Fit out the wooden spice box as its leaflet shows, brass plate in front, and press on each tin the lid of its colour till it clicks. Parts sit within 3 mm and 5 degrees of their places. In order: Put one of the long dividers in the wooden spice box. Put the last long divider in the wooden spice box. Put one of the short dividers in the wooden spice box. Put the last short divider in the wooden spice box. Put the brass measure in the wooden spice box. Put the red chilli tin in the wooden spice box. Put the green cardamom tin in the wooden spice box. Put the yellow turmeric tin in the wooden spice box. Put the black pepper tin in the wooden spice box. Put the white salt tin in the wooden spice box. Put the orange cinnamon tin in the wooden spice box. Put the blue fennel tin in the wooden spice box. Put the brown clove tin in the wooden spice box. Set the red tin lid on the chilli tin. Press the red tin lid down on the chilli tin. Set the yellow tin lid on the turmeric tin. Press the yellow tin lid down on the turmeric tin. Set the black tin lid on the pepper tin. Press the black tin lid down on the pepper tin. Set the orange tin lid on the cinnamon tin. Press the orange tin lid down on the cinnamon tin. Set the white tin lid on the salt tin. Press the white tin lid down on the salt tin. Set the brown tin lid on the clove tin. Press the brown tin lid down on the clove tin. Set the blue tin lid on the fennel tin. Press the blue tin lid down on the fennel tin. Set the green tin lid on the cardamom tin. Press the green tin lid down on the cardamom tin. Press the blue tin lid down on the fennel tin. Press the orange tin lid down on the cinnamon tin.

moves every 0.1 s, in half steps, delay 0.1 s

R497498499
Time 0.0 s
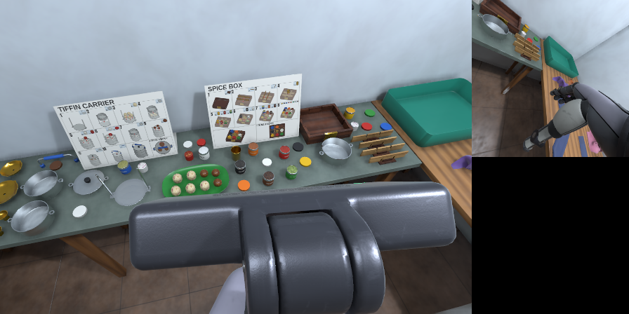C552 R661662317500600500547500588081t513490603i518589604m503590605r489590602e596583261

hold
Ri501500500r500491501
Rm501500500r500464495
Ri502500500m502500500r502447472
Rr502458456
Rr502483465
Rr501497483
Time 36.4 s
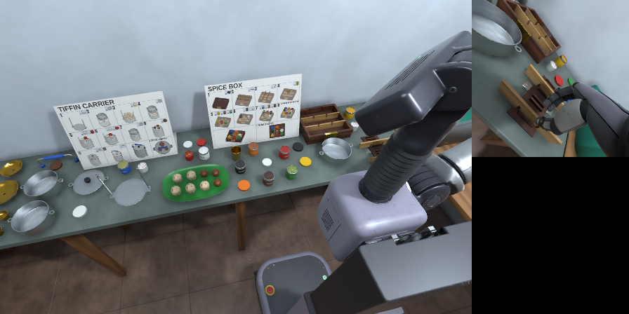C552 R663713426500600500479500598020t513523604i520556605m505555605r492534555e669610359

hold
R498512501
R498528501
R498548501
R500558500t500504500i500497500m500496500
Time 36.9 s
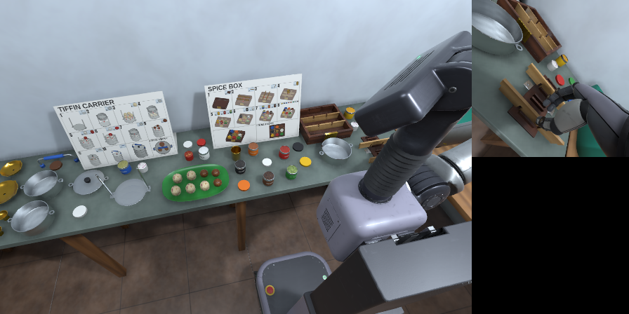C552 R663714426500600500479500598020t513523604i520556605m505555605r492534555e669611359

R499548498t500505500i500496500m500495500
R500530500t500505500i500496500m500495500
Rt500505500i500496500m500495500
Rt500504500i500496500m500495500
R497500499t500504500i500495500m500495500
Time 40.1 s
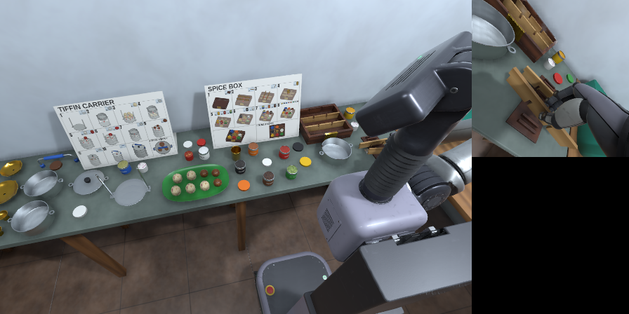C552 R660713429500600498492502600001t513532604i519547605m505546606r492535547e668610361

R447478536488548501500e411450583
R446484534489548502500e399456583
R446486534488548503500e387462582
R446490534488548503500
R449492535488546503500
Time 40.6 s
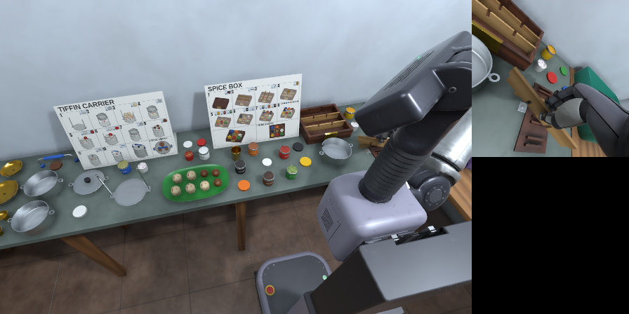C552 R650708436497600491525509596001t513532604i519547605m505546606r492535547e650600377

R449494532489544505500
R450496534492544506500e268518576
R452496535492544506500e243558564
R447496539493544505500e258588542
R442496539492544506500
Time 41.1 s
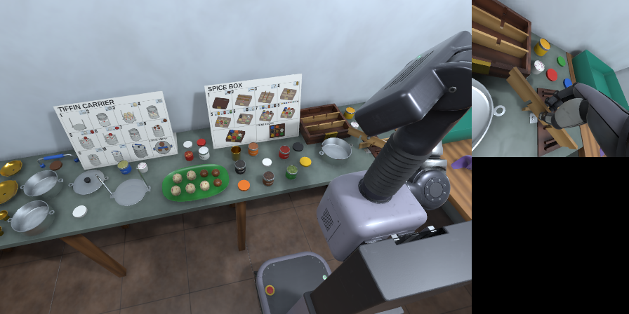C552 R641708442490598485552518584001t513532604i519547605m505546606r492535547e609600393

R440496536493546507500e370588504
R443498534491548508500e417568499
R445498533491548508500e453548498
R448498533494548509500e474534501
R448498533494548509500e488526503
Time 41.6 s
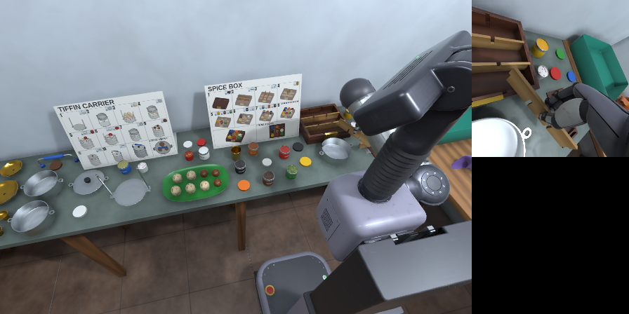C552 R628707451479596484576526559001t513532604i519547605m505546606r492535547e581616395

R449498535495548511500e497524507
R450498534495548511500e503522508
R451500531496546512500e508518509
R459498525497540509500e511514509
R472498516
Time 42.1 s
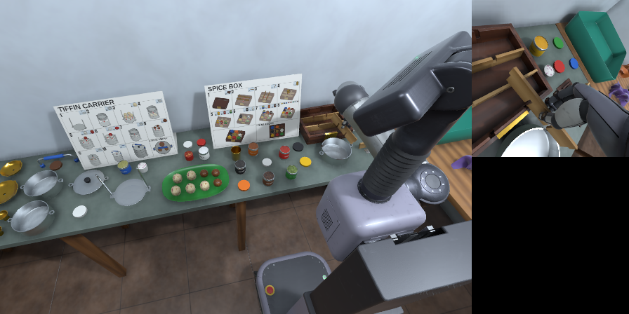C552 R617707458467594489589534530001t513532604i519547605m505546606r492535547e580621396

R487498506499512503500
R496496501501504502500
hold
hold
hold
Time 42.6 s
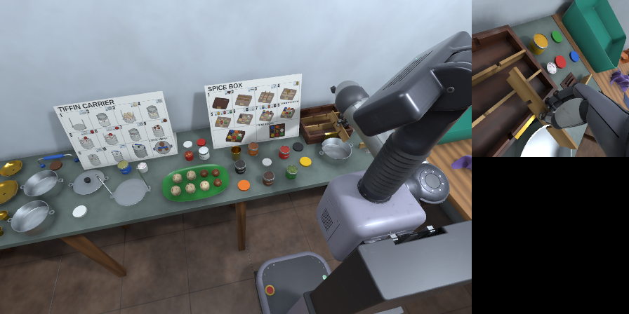C552 R614707460463593492591537519001t513532604i519547605m505546606r492535547e581622397

hold
hold
R502498499
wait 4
B503500500
B514500500
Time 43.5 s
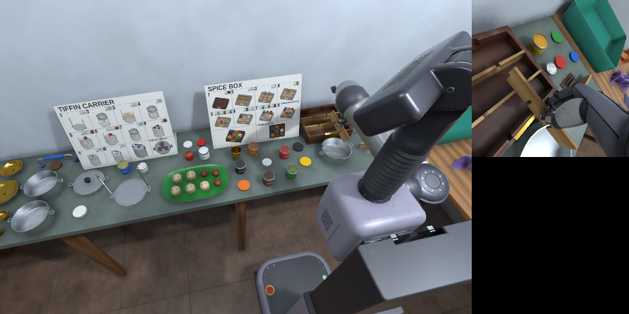C552 R614707461463593492591537519001t513532604i519547605m505546606r492535547e581622397

B530499499
Rt500513496m500493497r500501499 B544499499
B549499499
B544499499
B530499499
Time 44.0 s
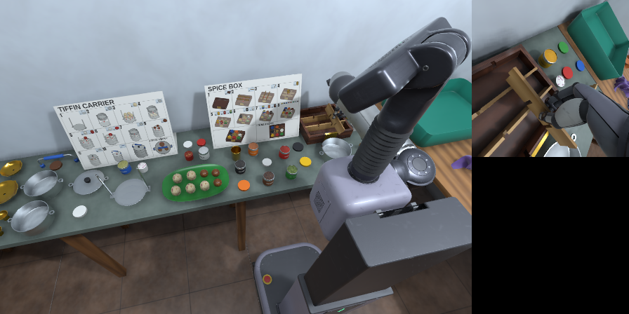C552 R612707476463593492591538519001t512532605i519547605m506546606r492536547e579623413

hold
hold
hold
hold
hold
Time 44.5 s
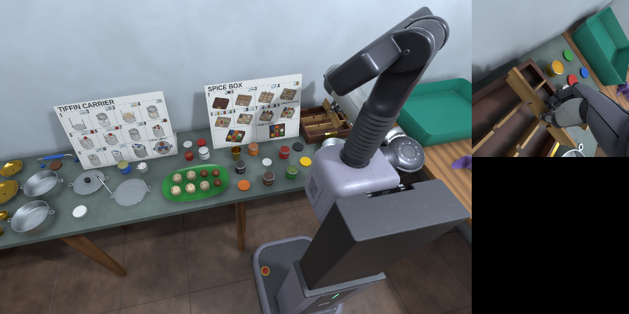C552 R611707482463593493591537519001t512532605i519547605m506546606r492536546e577622420

hold
hold
hold
hold
hold
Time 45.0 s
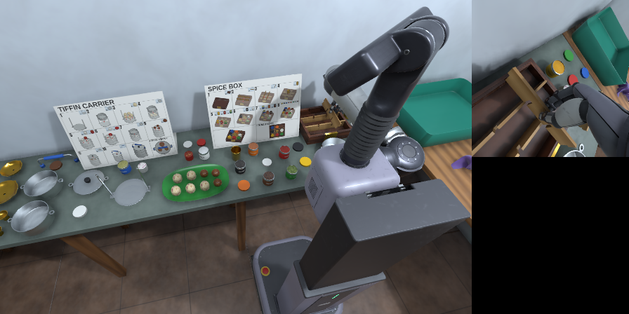C552 R611707483463593492591537519001t512532605i519547605m506546606r492536546e578622420

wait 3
R499498498
R497504499497496499500
R496508501494494499500
R496512501493492500500
R497512499
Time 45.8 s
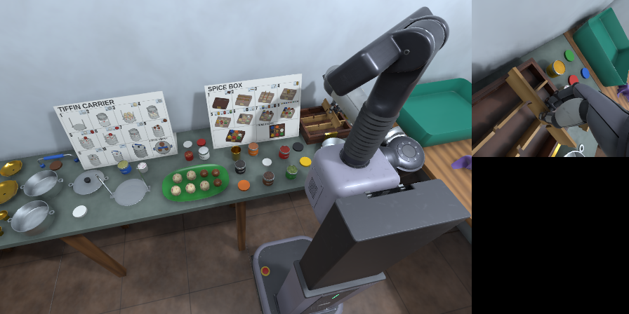C552 R610708483464593491591538520001t512532605i519547605m506546606r492536546e578623420

R497512499
R499512498498498501500
R499514498
R499514498
R499514498t501513495i499494498m499492496
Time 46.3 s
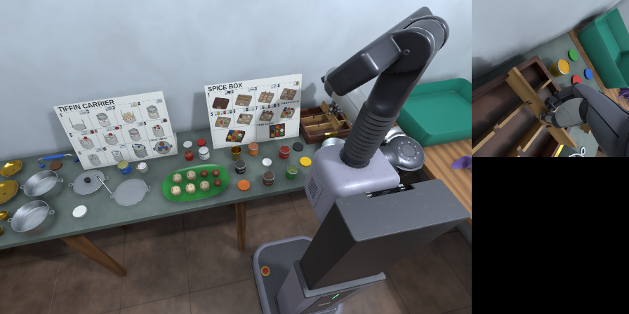C552 R610711483464592487590538521001t512532605i519547605m506546606r492536546e579626421

R498512497
R498512497
R499512498
R499512498
R499512498
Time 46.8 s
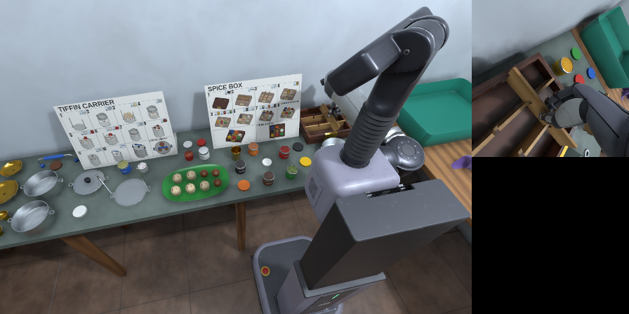C552 R610714483463592487590539521001t513533605i520547605m506546606r492536546e580627422

R502512499
R502510499502500496500
R502506499505500482500
R496504498507500468500e457516483
R493504497508500458500e448520477
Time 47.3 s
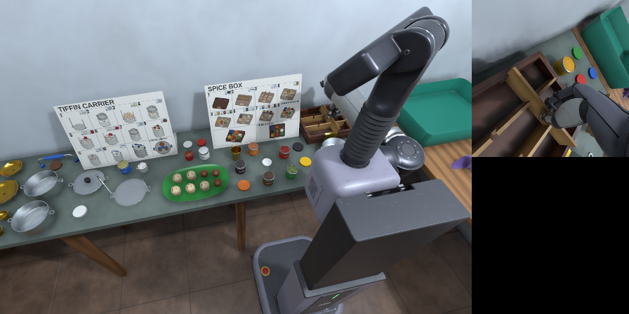C552 R611717483466593487591536522001t513532605i520546605m506546606r492536546e579629422

R491506497510500457500e453524481
R491506497510500457500e459524482
R491506497507500461500e475514488
R493506497506500474500e487510495
R496508498e499500498
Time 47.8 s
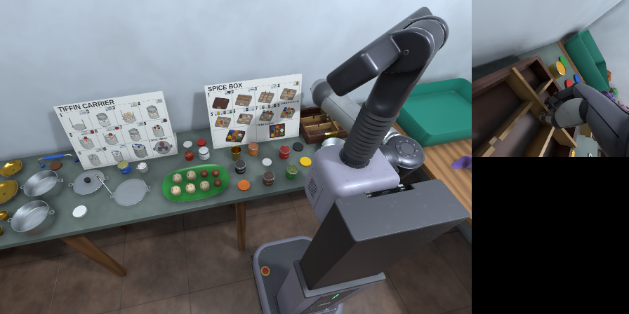C552 R610718483494600493597507523001t513532605i520546605m506546606r492536546e570633418

R499508498e506502505
R499508498t501510497i499496499m499495498e510500508
Rt500503499i500499499m500498499e511494505
R499498498t500499500i500501500m500501500
Rt500498500i500502500m500502500
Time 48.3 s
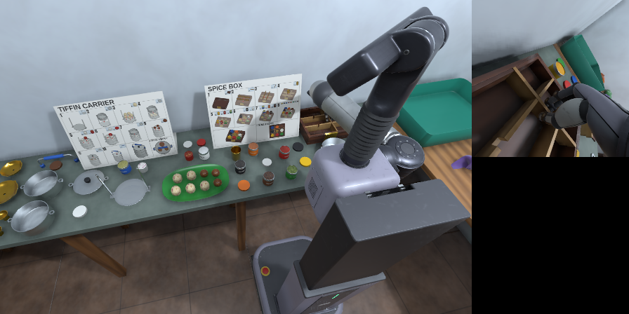C552 R610720483500600495597502523002t513532605i520547605m506546606r492536546e571634419

R499494498t500497500i500503500m500503500e504494502
Rt500496500i500504500m500505500e507492503
Rm500505499r500499504
Rr500497505
Ri500501500r500498506
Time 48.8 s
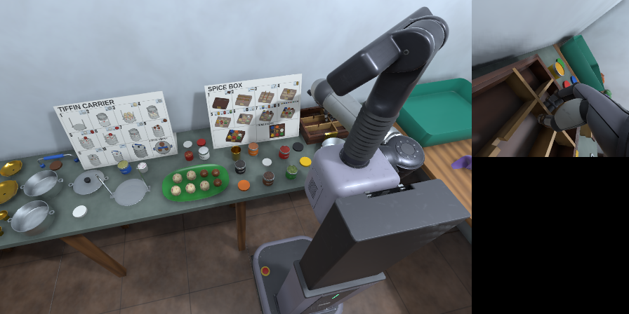C552 R610720483500600495597502523012t512527605i520551605m506552606r492536547e572632419

Ri500501500r500499505
Rr500500504
R499484498
R499460498e503468498
R507444493504494499500t500497499i500503500m499503500e503442491
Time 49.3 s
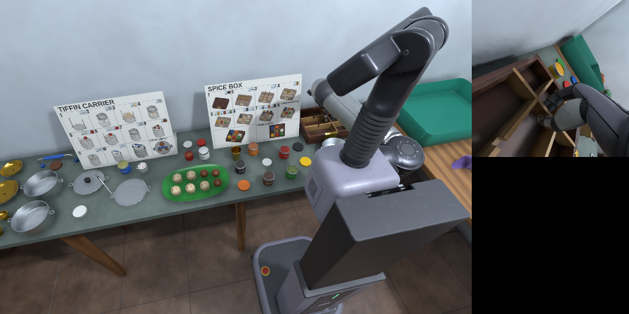C552 R610720483500600495597502523014t512526605i520552605m506553605r492533555e572632419

R519442485509484499500e504426485
R532458473512472499500t500497500e505426482
R542476466507462500500e511434485
R546492461503456501500e520446491
R548498460500454500500
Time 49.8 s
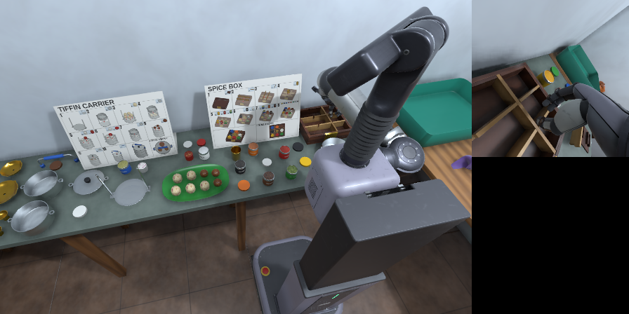C552 R614710480500600500594500535020t512523605i520555605m505556605r492534555e573618416

R549500462500454500500
R549500462500454500500
R551500461500454500500
R549502459500454500500
R551502461500454500500
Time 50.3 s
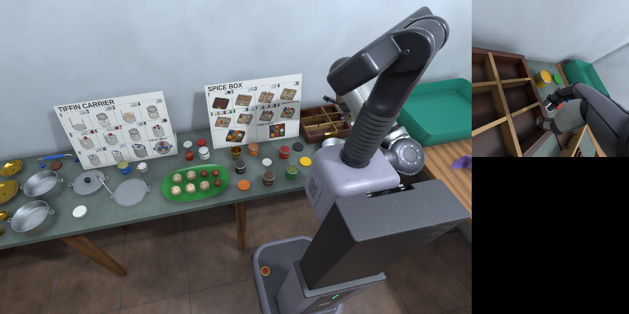C552 R625710473500600500577500564020t512523605i520555605m505556605r492534555e578611416

R549502462500454500500
R549502462500454500500
R551500461500454500500
R551500461500454500500
R551500461500454500500
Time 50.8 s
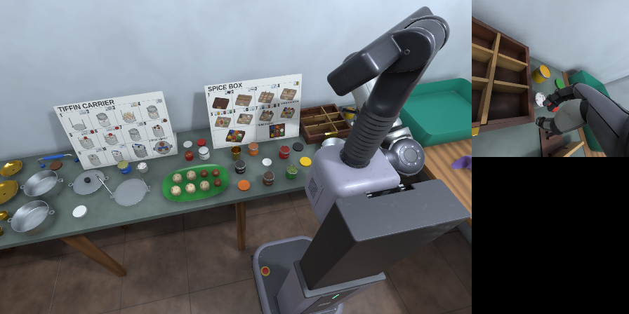C552 R635711465501600500552499585020t512523605i520555605m505556605r492534555e588609418

R549502462498454501500
R549502462498454501500
R549502462498454501500
R551500461500454500500
R551500461500454500500
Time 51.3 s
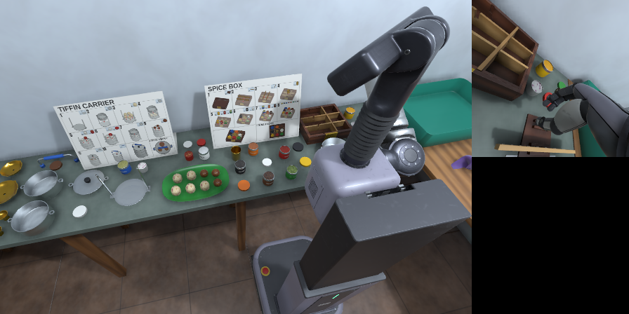C552 R645712458500600500524500597020t512523605i520555605m505556605r492534555e602608421

R549500462500454500500
R547502463501456502500
R545502462500458500500
R534500472500468500500
R519498482500480500500
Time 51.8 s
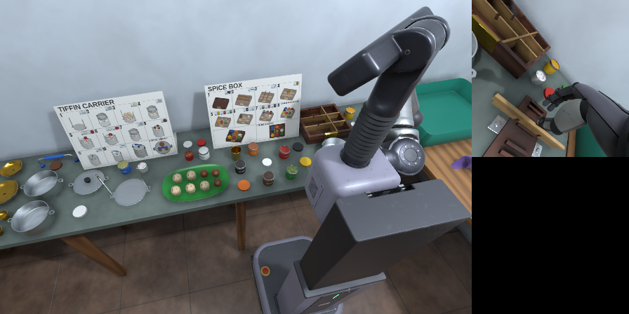C552 R656712450500600500489500599020t512523605i520555605m505556605r492534555e616611421

R507498493
hold
hold
R499502498
R499514498
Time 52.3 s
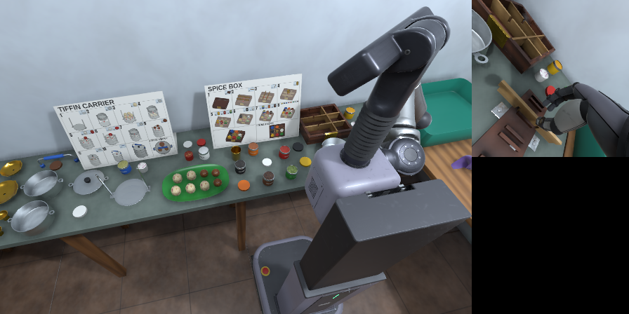C552 R659712448500600500480500598020t512523605i520555605m505556605r492534555e619612421

R499528498
R500546500
R500556500t500506500i500496500m500496500
R499548498i500495500m500495500
R499530498t500506500i500495500m500495500
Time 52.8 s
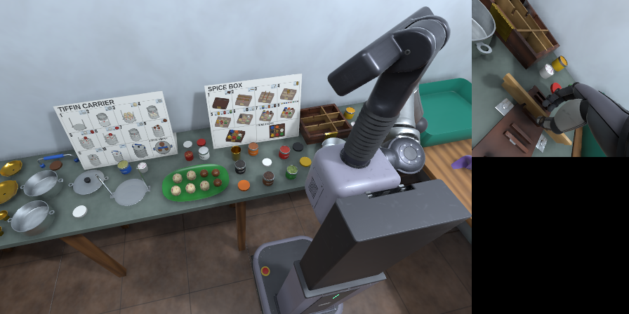C552 R659720448500600500480500598016t512525605i520553605m505554605r492534555e622617422

Rt500506500i500495500m500495500
Rt500505500i500495500m500495500
Rt500506500i500494500m500495500
Rt500502500m500495500
Rt501505498i499498499m500499499
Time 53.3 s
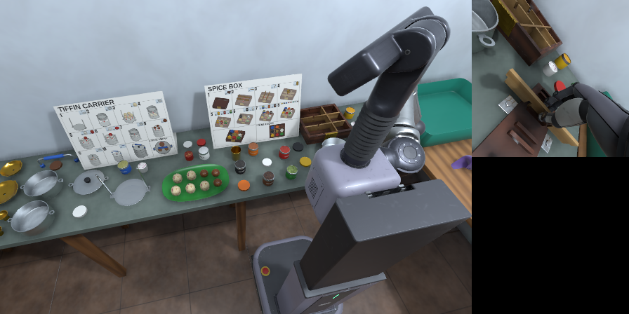C552 R659723448500600500480500598003t512531606i520547606m505547606r492534555e623620423

Rt501511496i499496498m500498498r500501498
Rt502516494i499495497m500496497r500500497
Ri499493497m500494497
Rm500493497r500500498
Rr500500498
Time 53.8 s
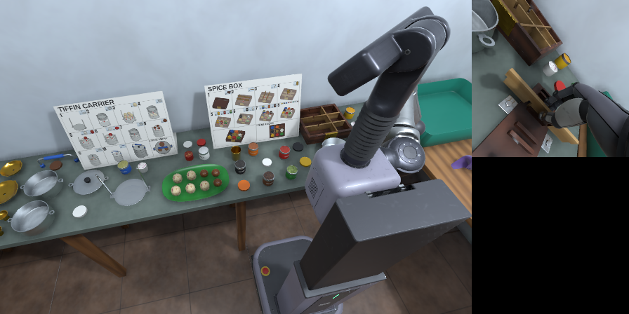C552 R659723448500600500480500598001t513533605i520547605m505547605r492534553e623620423

R499490498r500500498
R499474498
R492452503500496500500r500500498
R481432508500488500500
R464428515497478499500
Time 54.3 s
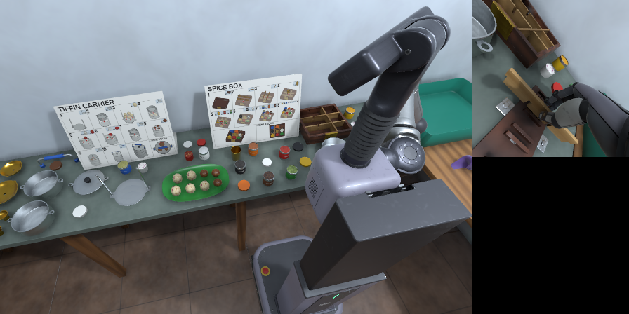C552 R659718448500600500479500598001t513533605i521547605m506547605r492534550e622617422

R448440523493466497500r500501498
R435460530491458497500
R430476533489452495500
R429484534489450495500
R427490535489450495500r500501499
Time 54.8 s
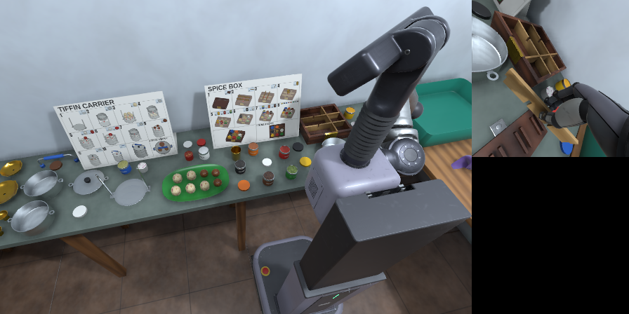C552 R649709453502600496458504591001t513533605i521547605m506547605r492535547e612610421

R426492534491452494500
R426494534490452492500
R426496534492452491500
R424496535492450491500
R424498535492452491500
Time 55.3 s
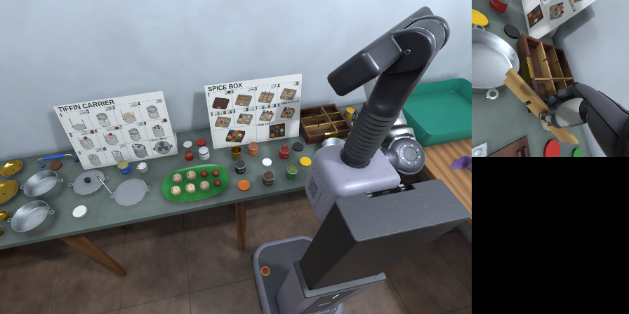C552 R633708461511599491427514567001t513533605i521547605m506547605r492536547e601612422

R426498534493452490500
R425498532493452490500
R425498532496452491500
R427498531495452489500
R427498531498452489500
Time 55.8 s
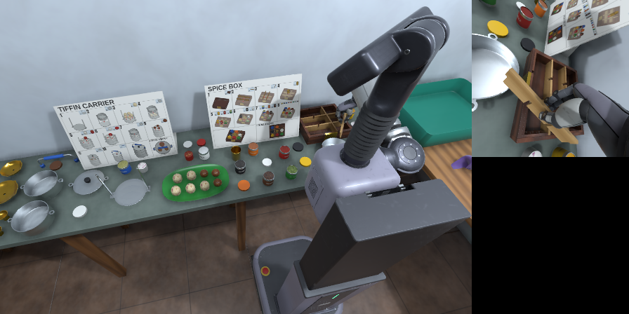C552 R618707468521597491410522538001t513533605i521547605m506547605r492536547e591616422

R425498532497450488500
R425500532499450488500
R425500532499452488500
R427500531499452488500
R430498529499454488500
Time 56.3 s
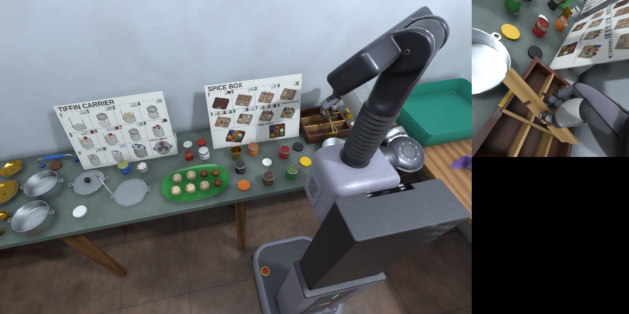C552 R605708474530595498405530507001t513533605i521547605m506547605r492536547e583621422

R435498525501458487500e482516498
R450498519503468491500e492506498
R469498511503480493500
hold
hold
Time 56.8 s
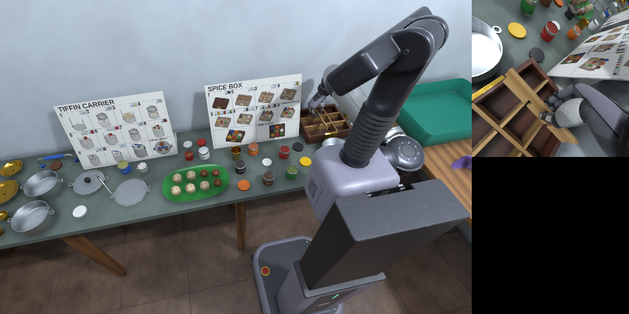C552 R593708480537593507409537482001t513533605i521547605m506547605r492536547e579624421

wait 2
R501502497501502502500
R501508497502502503500
R501512497503504505500
R501512497
R501512497505504504500
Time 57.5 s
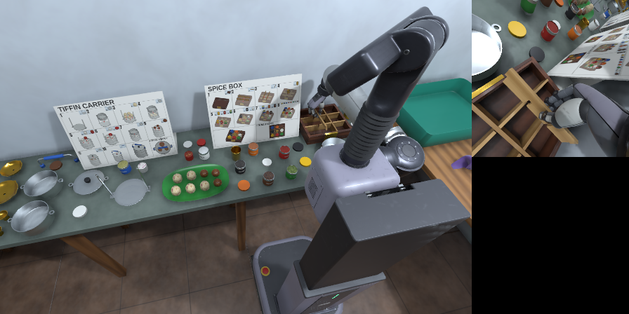C552 R593709480536593508409537482001t513533605i521547605m506547605r492536547e579624421

R501512497
R499514498
R499514498t503513495m499493496
R499514498
R499512498
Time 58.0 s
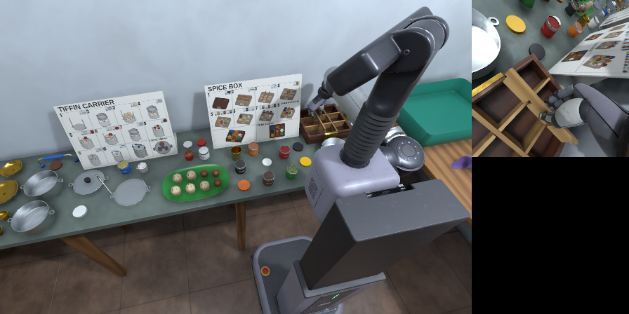C552 R593712480534593510408536484001t513533605i521547605m506547605r492536547e580625422

R499512498
R499512498
R499512498
R498512497
R495512496
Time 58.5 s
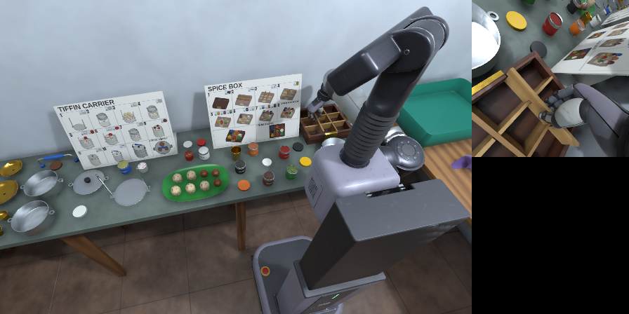C552 R593715480534593509408535484001t514533605i521547605m505547605r492536547e580627422

R495510496498500504500
R498506497495498518500
R502504499493500532500
R504504499492500542500
R507506500492500544500
